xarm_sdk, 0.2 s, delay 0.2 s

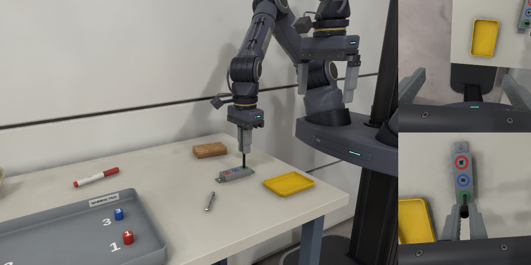R 509 -60 83, 0 0 -100, 0 -100 0, 11. L 429 123 261, 0 0 -100, 0 -100 0, 110. Camera 954 542 382, -42 -85 -32, -89 46 -4
right.set_servo_cartesian([509.3, -60.1, 83.2, -179.8, -0.2, 0.0])
right.set_gripper_position(86)
left.set_servo_cartesian([428.6, 122.9, 260.6, 180.0, 0.1, 0.0])
left.set_gripper_position(850)

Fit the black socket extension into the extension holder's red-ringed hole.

right.set_servo_cartesian([515.6, -60.1, 99.8, -179.9, -0.1, 0.0])
right.set_gripper_position(0)
left.set_servo_cartesian([428.5, 122.8, 260.6, 180.0, 0.1, 0.0])
